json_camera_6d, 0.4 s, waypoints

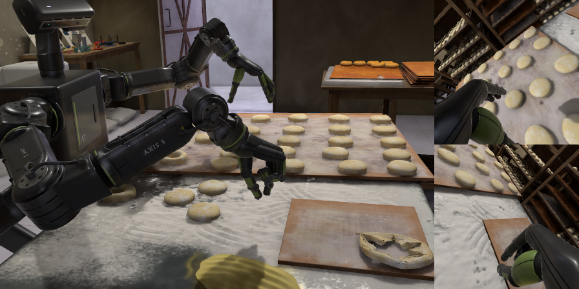R 90 91 861, 12 93 33, 89 -26 39, 0, tips 15 36 124, 16 56 126, 6 44 75, -10 40 67, -21 39 60. L 99 -135 1299, 4 95 31, -99 0 11, 96, tips 15 12 123, 21 -106 124, 4 -106 125, -13 -107 122, -28 -104 102. Base. Camera 439, -4 -95 -31
{"right": {"position": [0.090, 0.091, 0.861], "rotation": [-0.447, -0.248, 0.859, 0.886, -0.256, 0.387], "gripper": 0.000, "thumb": [0.015, 0.036, 0.124], "index": [0.016, 0.056, 0.126], "middle": [0.006, 0.044, 0.075], "ring": [-0.010, 0.040, 0.067], "little": [-0.021, 0.039, 0.060]}, "left": {"position": [0.099, -0.135, 1.299], "rotation": [-0.107, 0.309, -0.945, -0.994, 0.003, 0.114], "gripper": 0.096, "thumb": [0.015, 0.012, 0.123], "index": [0.021, -0.106, 0.124], "middle": [0.004, -0.106, 0.125], "ring": [-0.013, -0.107, 0.122], "little": [-0.028, -0.104, 0.102]}, "base": [0.000, 0.000, 0.000]}

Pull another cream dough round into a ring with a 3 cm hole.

{"right": {"position": [0.005, 0.095, 0.913], "rotation": [-0.785, -0.153, 0.601, 0.617, -0.288, 0.732], "gripper": 0.000, "thumb": [0.015, 0.036, 0.124], "index": [0.016, 0.056, 0.126], "middle": [0.006, 0.044, 0.074], "ring": [-0.010, 0.040, 0.067], "little": [-0.020, 0.039, 0.060]}, "left": {"position": [0.098, -0.135, 1.299], "rotation": [-0.107, 0.310, -0.945, -0.994, 0.004, 0.114], "gripper": 0.096, "thumb": [0.015, 0.012, 0.123], "index": [0.021, -0.106, 0.124], "middle": [0.004, -0.106, 0.125], "ring": [-0.013, -0.107, 0.122], "little": [-0.028, -0.104, 0.102]}, "base": [0.000, 0.000, 0.000]}
